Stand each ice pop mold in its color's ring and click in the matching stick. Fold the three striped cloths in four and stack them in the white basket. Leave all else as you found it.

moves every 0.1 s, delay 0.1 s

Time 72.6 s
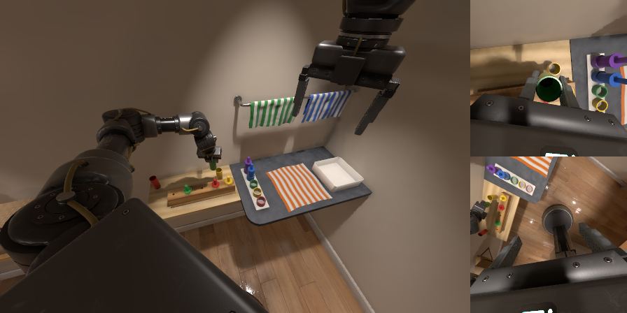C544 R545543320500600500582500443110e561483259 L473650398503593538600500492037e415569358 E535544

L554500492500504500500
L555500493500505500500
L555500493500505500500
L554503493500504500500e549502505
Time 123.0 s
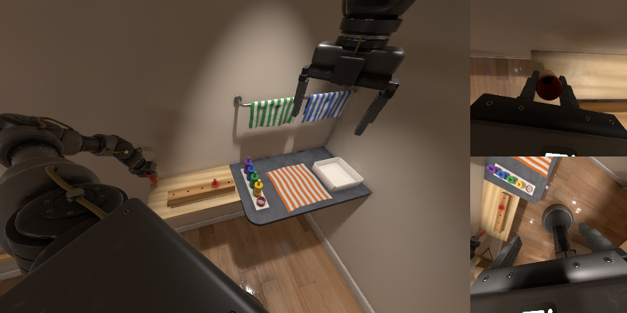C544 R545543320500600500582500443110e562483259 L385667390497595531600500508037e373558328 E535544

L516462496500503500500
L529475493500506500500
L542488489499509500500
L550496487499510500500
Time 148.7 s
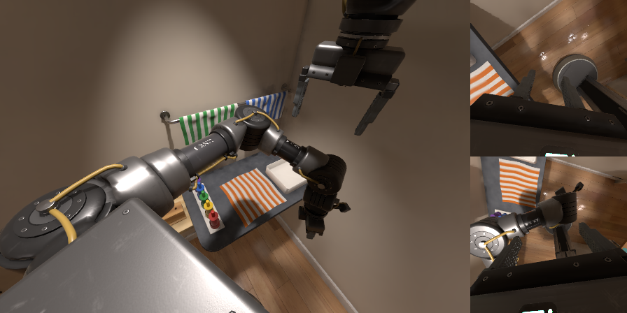C544 R545543320500600500582500443110e560483256 L568650308516599495474500404050e507561340 E535544

B557500500
B550500501
B541500501
B532500500
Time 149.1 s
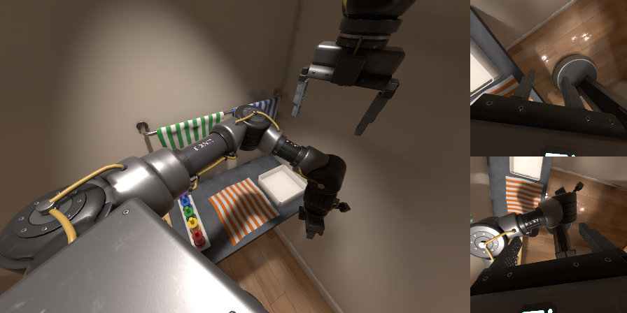C544 R545544320500600499582500443110e560483256 L568650308516599495474499404050e507561340 E535544

B519500500
B508500501
B501500507
B500500517
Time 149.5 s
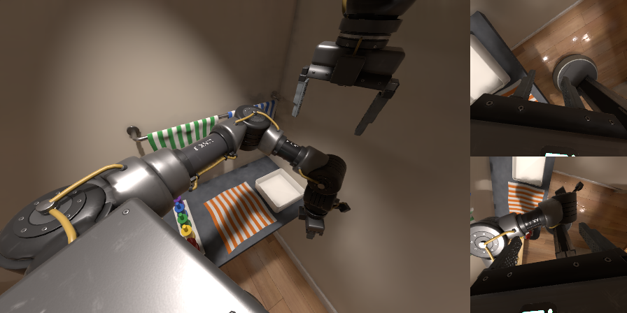C544 R545544320500600500582500443110e561483258 L568650308516599495474499404050e509561342 E535544

B500500530
R498501503 L499501502500499499500 B500500541
B499500551
L499500502 B500500560
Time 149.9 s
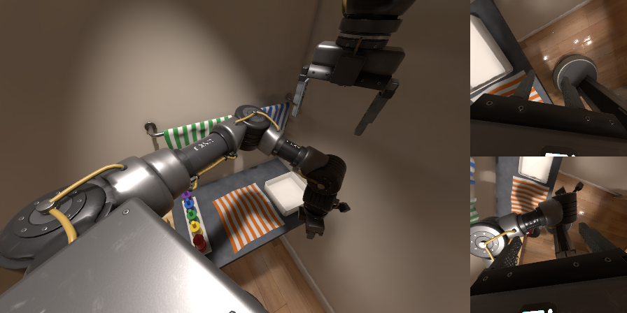C544 R545543320500600500582500443110e562483258 L568650308517599496474500403050e511561343 E535544

R498499499 L498499500500500500500 B500500568
B500500574
B499500576
R499500500 B500500581
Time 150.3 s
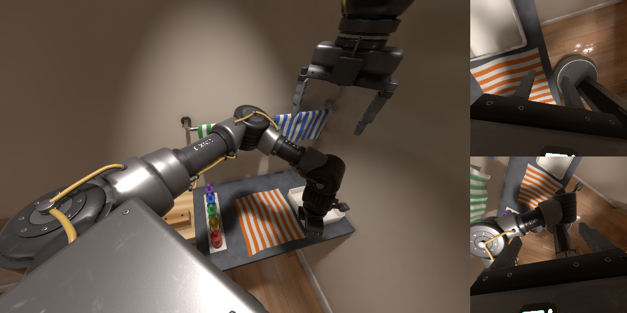C544 R545543320500600500582500443110e563483257 L568650309517598495474500403050e513562343 E535544

B500500579
B500500577
B500500573
B500500568
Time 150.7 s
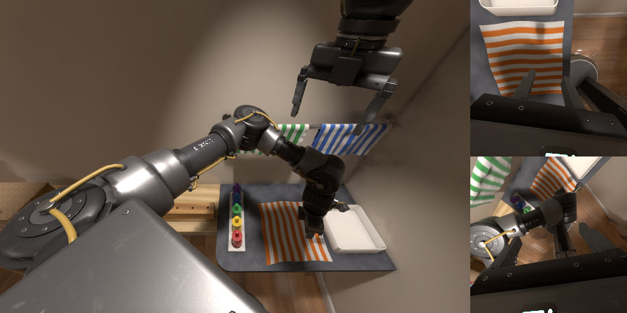C544 R545544320500600500582500443110e562483257 L568650308517598495474500403050e512562343 E535544

B500500562
B500500553
R502500499 B500500542
B500500531
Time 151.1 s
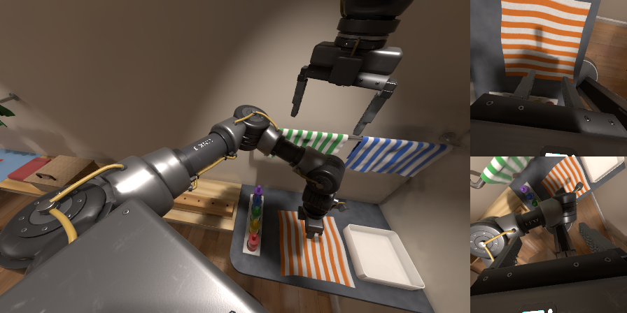C544 R545543320500600500582500443110e562483258 L568650308517598495474500403050e511562343 E535544

L502500499 B500500519
hold
R502499498 L502500498
hold
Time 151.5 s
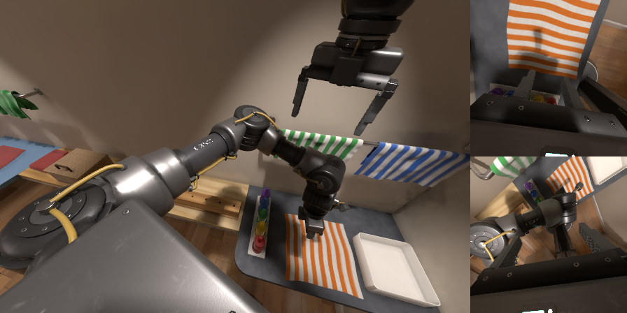C544 R545543320500600500582500443110e562483259 L568650308517598495474500403050e509562343 E535544

hold
hold
hold
E497500
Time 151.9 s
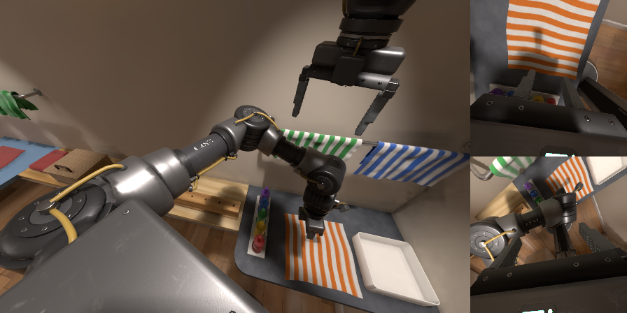C544 R545543320500600500582500443110e562483259 L568650308517598495474500403050e509562343 E535544

E480502
E450506
E416509
E388512
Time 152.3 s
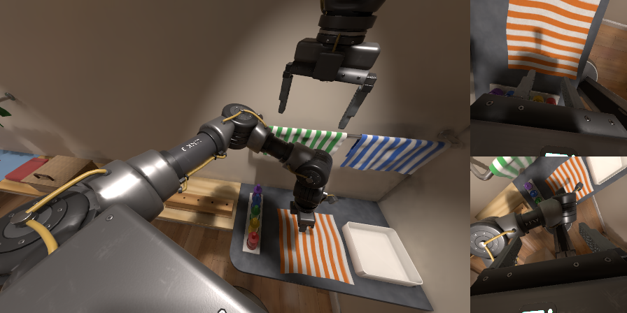C545 R535543325500600500588500452110e558482266 L559650316517598497485500401050e496561344 E528544

E374514
E377514
E397512
E431508
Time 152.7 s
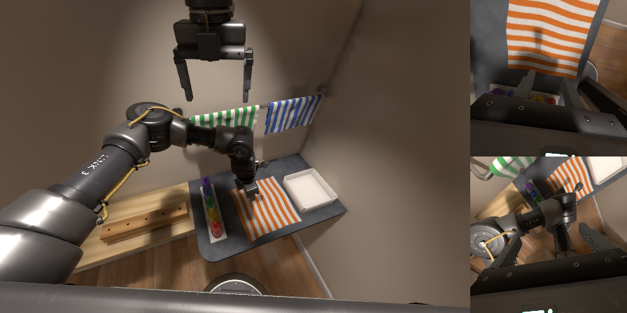C548 R484542331500600500600500501110e533481291 L509648335516598506536500407050e441560329 E499548

hold
hold
hold
hold
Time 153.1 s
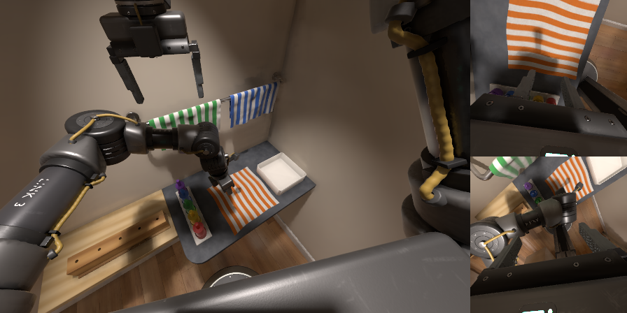C549 R466541327500600500598500519110e522481296 L491648335515598509552500414050e424560317 E489549

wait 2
R510501505500497500500 L500502500
R520502510500494500495e524492506 L500504500
R533503516500490500500e537487507 L500507500
R542504520500488500492e542487508 L501508500
